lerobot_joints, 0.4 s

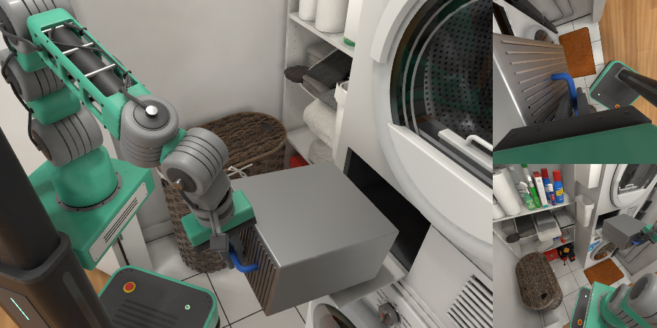R joints 114 -4 29 91 -19 59 -142, -59 -442 1016, 13 -13 -98, -69 70 -18, 11. Torso joints 531. Camera -444 -620 1618, 70 27 -66, 34 -94 -2
{"j1.pos": 113.8, "j2.pos": -3.7, "j3.pos": 29.0, "j4.pos": 90.8, "j5.pos": -19.0, "j6.pos": 58.7, "j7.pos": -141.8, "grip.pos": 10, "t1.pos": 531.3}

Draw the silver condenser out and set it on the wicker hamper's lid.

{"j1.pos": 116.6, "j2.pos": -4.5, "j3.pos": 28.8, "j4.pos": 91.8, "j5.pos": -23.7, "j6.pos": 57.2, "j7.pos": -140.5, "grip.pos": 0, "t1.pos": 531.7}
